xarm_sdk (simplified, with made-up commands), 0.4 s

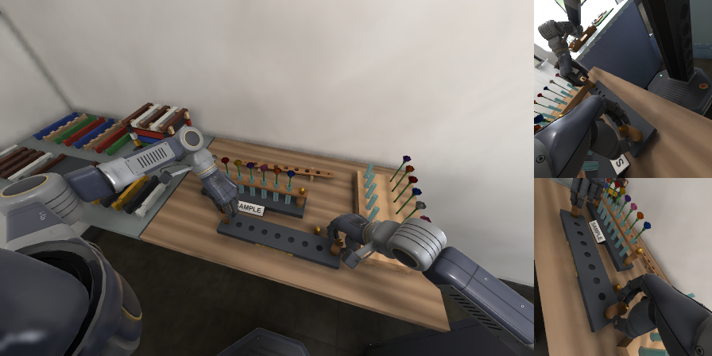R 418 -99 84, 0 0 -100, 79 61 0, 26, tips 15 27 124, 24 68 125, 6 67 125, -10 40 66, -21 39 59. L 430 251 85, 0 0 -100, 38 93 0, 25, tips 15 -28 124, 24 -68 125, 6 -67 125, -10 -40 66, -21 -39 59. Base. Camera 110 22 631, 66 19 -73, 27 -96 0
right.set_servo_cartesian([417.7, -98.9, 84.5, -179.9, 0.1, 127.6])
right.set_gripper_position(226)
right.move_thumb(15.2, 27.0, 124.2)
right.move_index(23.6, 67.8, 125.1)
right.move_middle(6.4, 67.2, 125.1)
right.move_ring(-10.4, 40.1, 65.8)
right.move_little(-20.9, 38.9, 59.5)
left.set_servo_cartesian([430.1, 251.5, 84.7, -179.8, 0.0, 157.8])
left.set_gripper_position(219)
left.move_thumb(15.1, -27.6, 124.2)
left.move_index(23.7, -67.5, 125.2)
left.move_middle(6.2, -67.1, 125.1)
left.move_ring(-9.8, -40.1, 65.5)
left.move_little(-21.4, -39.0, 59.1)
base.move(0.0, 0.0, 0.0)

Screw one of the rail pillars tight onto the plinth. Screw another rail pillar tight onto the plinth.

right.set_servo_cartesian([417.9, -99.0, 84.0, -179.9, 0.0, 127.5])
right.set_gripper_position(161)
right.move_thumb(15.2, 30.0, 124.2)
right.move_index(23.7, 64.1, 125.1)
right.move_middle(6.4, 62.2, 125.0)
right.move_ring(-10.7, 40.2, 65.8)
right.move_little(-21.2, 38.9, 59.1)
left.set_servo_cartesian([430.7, 251.6, 84.4, -179.8, 0.0, 157.7])
left.set_gripper_position(183)
left.move_thumb(15.0, -26.1, 124.2)
left.move_index(23.7, -62.1, 125.0)
left.move_middle(6.2, -61.0, 125.2)
left.move_ring(-9.8, -40.1, 66.3)
left.move_little(-21.3, -39.0, 60.0)
base.move(0.0, -0.2, 0.0)
